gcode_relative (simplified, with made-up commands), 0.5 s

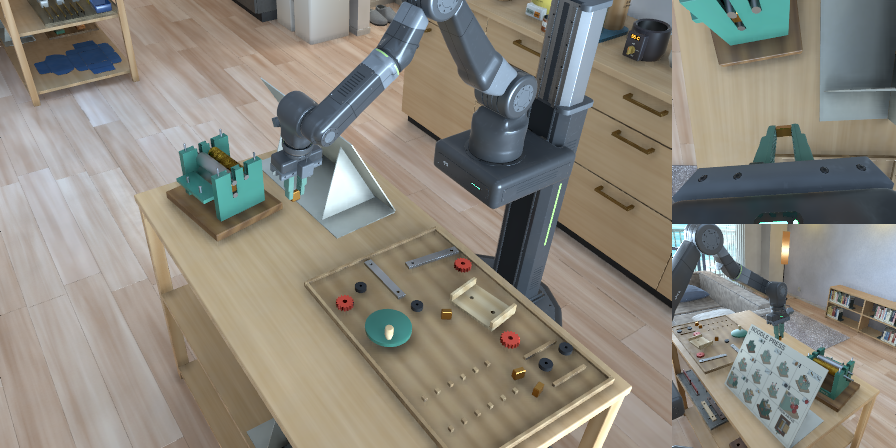R 660 -44 172, 1 -14 -99, -100 -9 0, 21. Base. Camera 1235 1060 1073, -41 -66 -63, -85 53 0

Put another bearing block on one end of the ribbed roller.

G91 G1 X44.3 Y-130.3 Z24.6 A-1.4 B-0.2 C1.7 S8.7
